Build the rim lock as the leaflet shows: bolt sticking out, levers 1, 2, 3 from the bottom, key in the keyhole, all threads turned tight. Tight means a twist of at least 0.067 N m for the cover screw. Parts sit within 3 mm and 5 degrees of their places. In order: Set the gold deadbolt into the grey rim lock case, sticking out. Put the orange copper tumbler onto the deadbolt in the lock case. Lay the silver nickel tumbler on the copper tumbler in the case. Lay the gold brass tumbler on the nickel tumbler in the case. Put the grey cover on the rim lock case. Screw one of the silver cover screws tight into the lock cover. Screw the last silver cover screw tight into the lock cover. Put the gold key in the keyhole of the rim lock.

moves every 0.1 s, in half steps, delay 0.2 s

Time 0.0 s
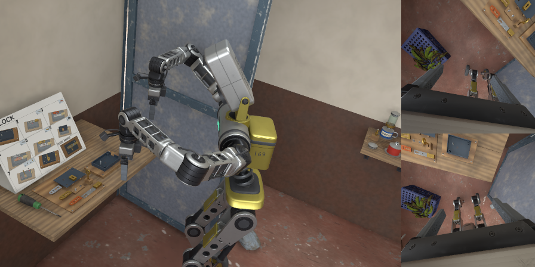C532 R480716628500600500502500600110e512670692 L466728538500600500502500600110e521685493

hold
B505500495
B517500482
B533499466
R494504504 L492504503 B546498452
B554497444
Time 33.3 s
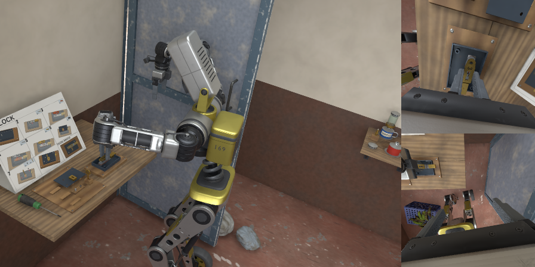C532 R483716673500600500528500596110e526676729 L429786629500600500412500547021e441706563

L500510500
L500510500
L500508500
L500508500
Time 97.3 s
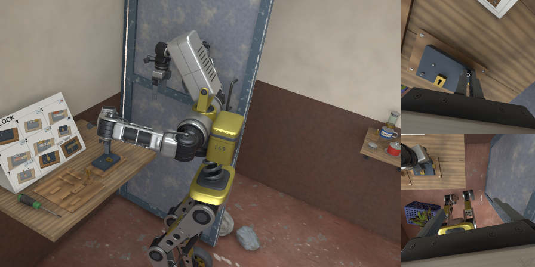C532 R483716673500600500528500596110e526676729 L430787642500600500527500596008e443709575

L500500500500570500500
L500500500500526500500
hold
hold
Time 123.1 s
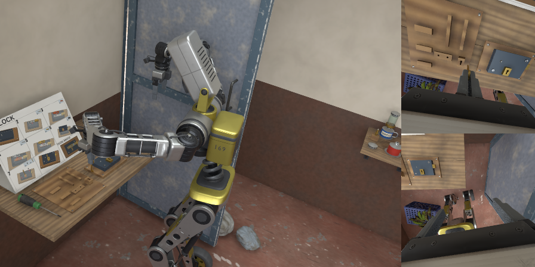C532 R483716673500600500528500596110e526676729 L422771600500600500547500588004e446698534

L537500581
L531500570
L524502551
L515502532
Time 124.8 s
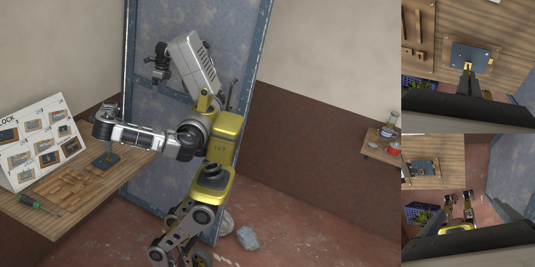C532 R483716673500600500528500596110e526676729 L434773626500600500547500588004e442699557

L500510500
L500510500
L500512500
L500512500
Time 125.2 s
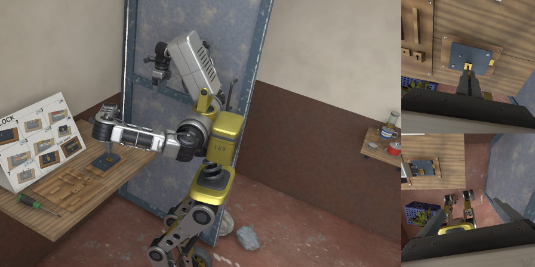C532 R483716673500600500528500596110e526676729 L434775626500600500547500588004e442700558

L500512500
L500510500e500498500
L500510500e500498500
L500510500e500500500
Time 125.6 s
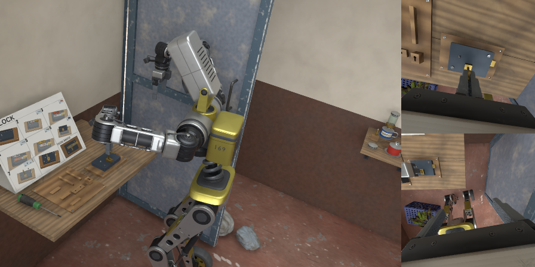C532 R483716673500600500528500596110e526676729 L434778626500600500547500588004e442701558

L500510500
hold
hold
L500504500502500501516
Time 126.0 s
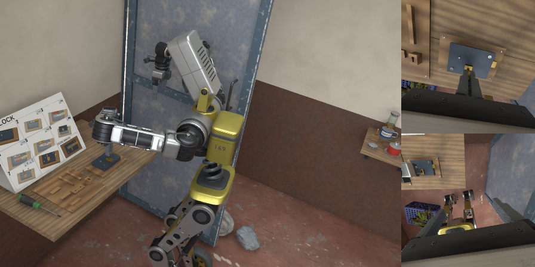C532 R483716673500600500528500596110e526676729 L434779626500600500547500588004e442701558

hold
hold
hold
L500496500
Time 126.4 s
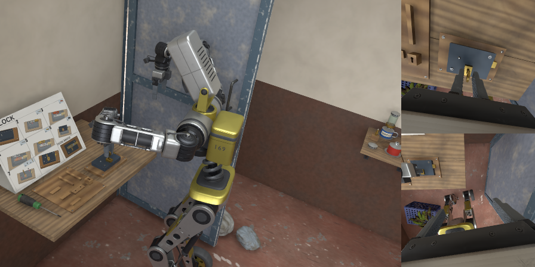C532 R482716673500600500528500596110e526676729 L434780626500600500547500588020e442702558

L500484500
L502470501
L503450499
L509434495
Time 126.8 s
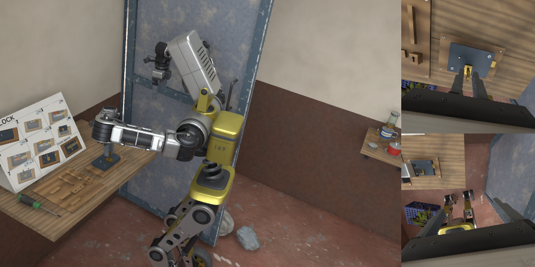C532 R482716673500600500528500596110e526676729 L434778626500600501547500588020e442701558

L523428486
L539434480
L537452479
L530468485498500499500
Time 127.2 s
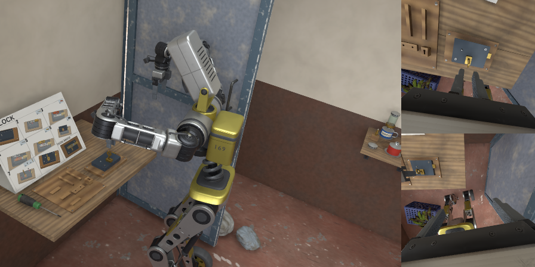C532 R482716673500600500528500596110e526676729 L437764624500600501547500588020e443695555

L522482490
L514490493
L506494496
hold
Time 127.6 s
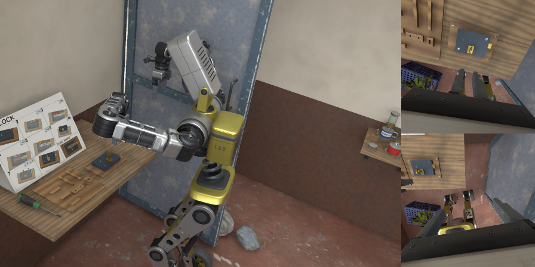C532 R483716673500600500528500596110e526676729 L443758621500600500547500588020e444690550

hold
hold
hold
hold
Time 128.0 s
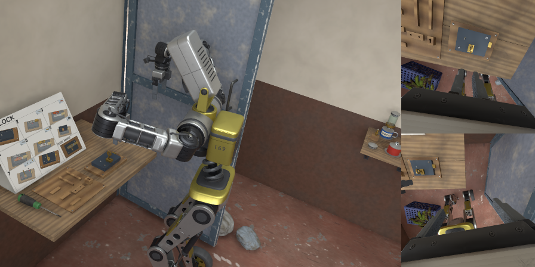C532 R483716673500600500528500596110e526676729 L444757621500600500547500588020e445690550

hold
hold
hold
hold
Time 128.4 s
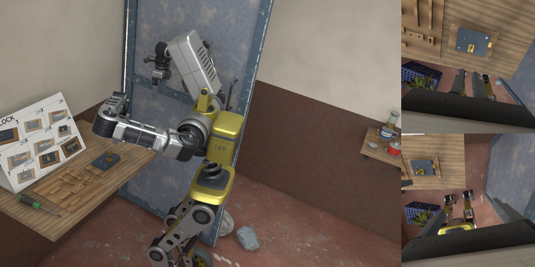C532 R483716673500600500528500596110e526676729 L444757621500600500547500588020e445690550

hold
hold
hold
hold
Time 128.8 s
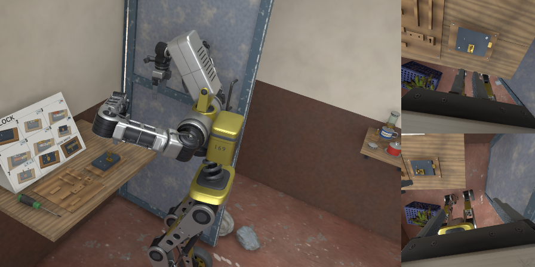C532 R483716673500600500528500596110e526676729 L444757621500600500547500588020e445690550

done
